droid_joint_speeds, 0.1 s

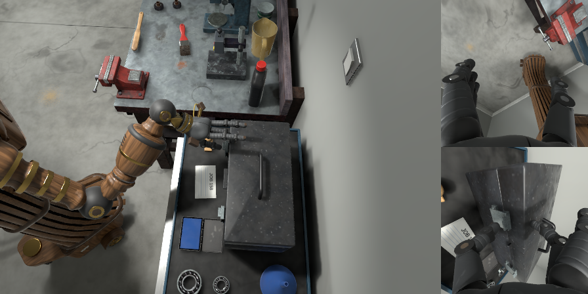R joints 19 33 104 -4 -89 44, 622 -541 164, 50 -59 -63, 45 -44 77, 53, tips 0 -36 144, 23 101 130, 0 35 146, -23 101 130. L joints -6 143 118 -42 62 -71, 435 370 338, 0 0 -100, 0 -100 0, 126, tips 0 76 145, 23 -74 147, 0 -74 147, -23 -74 147. Torso joints 878. Camera 333 -849 1004, 29 33 -90, 75 -66 0

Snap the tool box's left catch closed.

[-0.32, -0.06, 0.38, -0.31, 0.07, 0.15, 0.51, 0.000, -0.015, 0.000, 0.000, 0.000, 0.000, 0.000, 0.017, 0.000, 0.000, 0.000, 0.000, 0.02, -0.03, 0.01, -0.03, 0.02, 0.02, 0.00, 0.000, 0.000, 0.000, 0.000, 0.000, 0.000, 0.000, 0.000, 0.000, 0.000, 0.000, 0.000, 0.000]
